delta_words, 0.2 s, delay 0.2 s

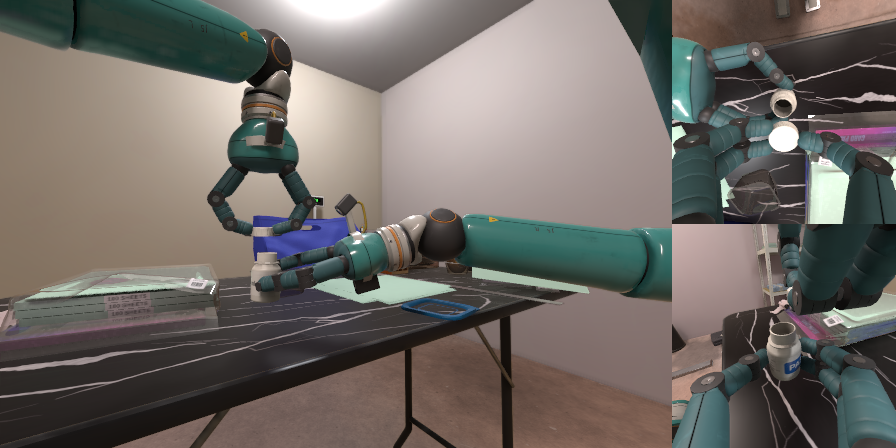R -81 57 346, -96 24 -17, -17 1 99, 28, tips 0 -22 144, 12 23 146, -12 22 146. L -95 3 366, 0 100 0, -94 0 -35, 22, tips 0 21 130, 12 -18 130, -12 -18 131. Camera 127, 0 -4 100, 100 0 0

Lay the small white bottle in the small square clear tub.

R right 0 close 15t500527487i500476491m500477491 L right 5 down 7 near 10 close 15t500495498i500504498m500504498
